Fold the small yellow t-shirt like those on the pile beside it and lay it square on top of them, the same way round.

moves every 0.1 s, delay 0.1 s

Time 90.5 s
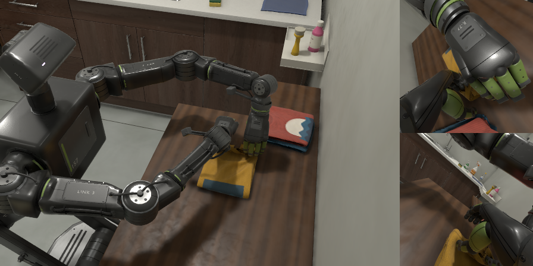C545 R520728471509594533524466591057t515511624i521583625m504583625r488583622l473585609e463692376 L545726464509594533525466591056t515489625i521417626m504418625r488417621l472415610e487679510

R500499506e500500510 L501499506
R500499503e500500507 L500499504
Re500501504
hold
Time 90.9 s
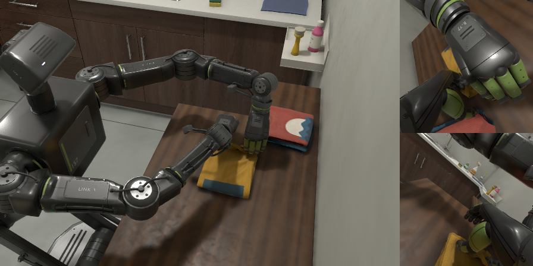C545 R521728473509594533524466591057t515511624i521583625m504583625r488583622l473585609e463692379 L545726466509594533525466591056t515489625i521417626m504418625r488417621l472415610e487679510

hold
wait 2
R499496501 L499494502499500500500
R500493503499500501500 L500489504498500501500
R500492504498500501500 L500487505498500501500
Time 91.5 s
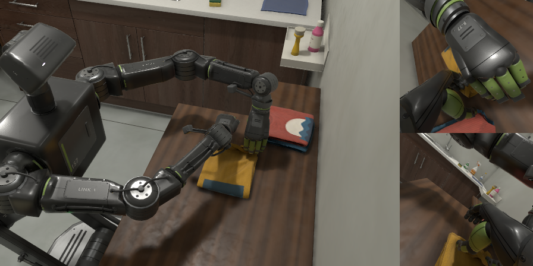C545 R521727474509594532524466591057t515511624i521583625m504583625r488583622l473585609e463691380 L546725467509594532525467591056t515489625i521417626m504418625r488417621l472415610e487679510

R499492504497501500500 L500487505498500500500
R496490499496503501500 L500486508496498501500
R492487494495506502500 L499484511494497502500
R491486491494508502500 L499483512493496501500e497494509
